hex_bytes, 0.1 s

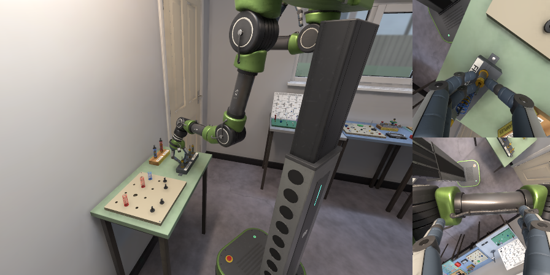R 400 -105 1110, 0 100 0, -63 0 78, 126, tips 0 -75 146, 12 74 147, -12 74 147. L -138 633 995, 19 98 4, -96 20 -19, 14, tips 0 16 145, 12 -18 147, -12 -13 146. Base. Camera 1537, 1 43 90, 100 -2 0

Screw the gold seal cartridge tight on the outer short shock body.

80080080080080080000080080080080080080080080080080B7F68087F278F566DF5800800800800800800800800800800800800
